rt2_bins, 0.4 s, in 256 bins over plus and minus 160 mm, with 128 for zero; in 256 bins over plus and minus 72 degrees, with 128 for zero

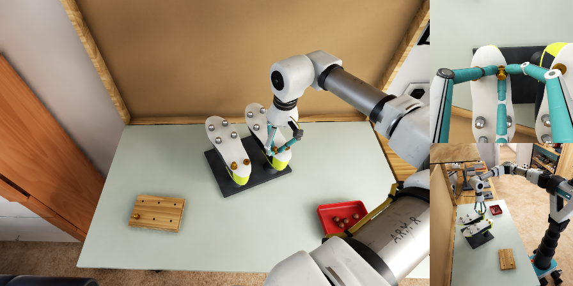R 487 -447 180, 0 0 -100, 38 92 0, 13, tips 0 -12 199, 11 7 199, -11 7 199. Camera 39 -208 852, 61 -6 -79, -19 -98 -7

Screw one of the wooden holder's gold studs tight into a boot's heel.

0 128 129 128 128 128 96 255 128 128 128 127 128 128 128 128 128
